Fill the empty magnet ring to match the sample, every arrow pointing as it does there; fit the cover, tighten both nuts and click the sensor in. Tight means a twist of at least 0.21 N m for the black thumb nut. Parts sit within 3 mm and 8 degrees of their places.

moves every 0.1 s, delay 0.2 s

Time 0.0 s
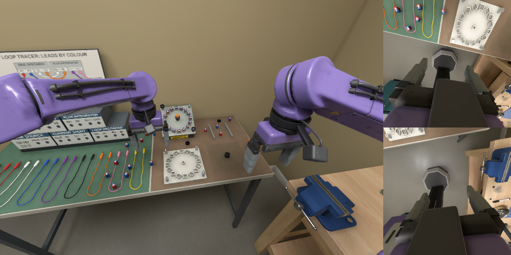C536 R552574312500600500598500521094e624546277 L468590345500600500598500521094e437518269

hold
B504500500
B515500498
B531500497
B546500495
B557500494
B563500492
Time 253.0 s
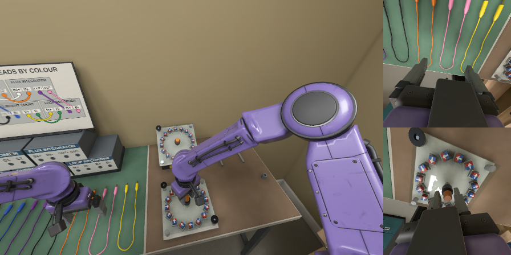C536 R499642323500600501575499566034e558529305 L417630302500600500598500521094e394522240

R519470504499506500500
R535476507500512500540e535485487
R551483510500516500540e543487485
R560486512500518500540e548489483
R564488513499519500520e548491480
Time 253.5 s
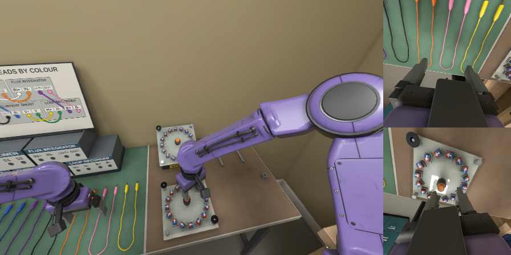C536 R505632325500600501580500560063e565524301 L417630302500600500598500521094e394522241

R565490513499520499500e547493479
R565491513500520499500e545495477
R561493512500520499500
R553497510500518499500
R540501508500515499500
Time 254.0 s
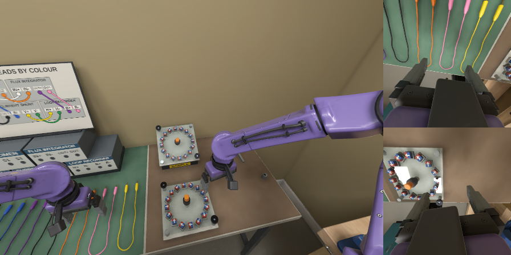C536 R531627330499600500593500537094e584521293 L417629302500600500598500521094e393522240

R524502505500510499500
hold
hold
R500500500
hold
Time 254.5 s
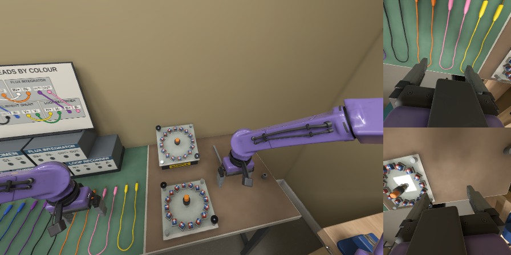C536 R543627333500600500598500521094e593520288 L417629302500600500598500521094e393522240

hold
hold
hold
hold
hold
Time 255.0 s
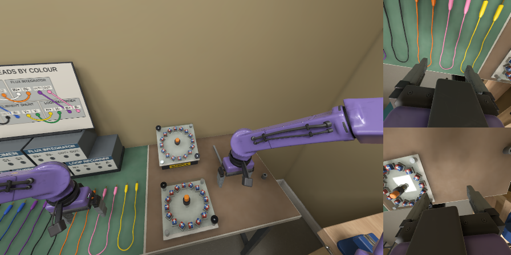C536 R543627333500600501598500521094e593520288 L417629302500600500598500521094e393522240

hold
hold
hold
hold
hold
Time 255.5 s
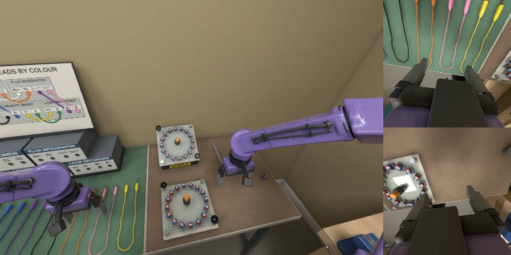C536 R543627333500600501598500521094e593520288 L417630302500600500598500521094e393522240

done
